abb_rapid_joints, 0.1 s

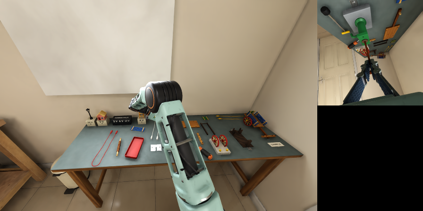R joints -10 42 8 85 -59 92 -45, 545 -90 210, -10 -88 -47, 99 -12 0, 5. Torso joints 306. Base. Camera 8 118 666, 84 -16 -51, -18 -98 0
MoveAbsJ [-10.5,42.3,8.3,85.3,-58.8,92.5,-45.0], vmax, fine, tool0;
g_MoveTo 5.5;
Set_torso [305.8];
Set_base [0.0,0.0,0.0];

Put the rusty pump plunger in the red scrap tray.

MoveAbsJ [-10.5,40.5,8.4,83.4,-57.7,94.8,-47.5], vmax, fine, tool0;
g_MoveTo 0.3;
Set_base [0.0,-0.2,0.0];
